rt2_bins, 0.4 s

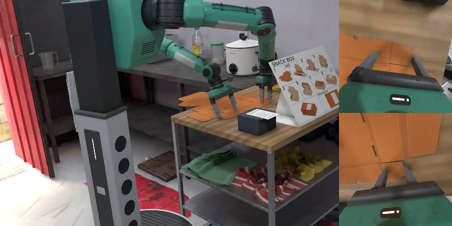R 679 -347 18, -8 2 -100, 96 -26 -8, 47. L 422 -268 21, -4 -39 -92, -96 28 -8, 98. Base. Camera -1125 -1146 629, 74 59 -32, 59 -80 -10

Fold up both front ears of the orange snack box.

0 127 128 140 138 163 128 149 127 129 143 117 92 129 32 128 128 128
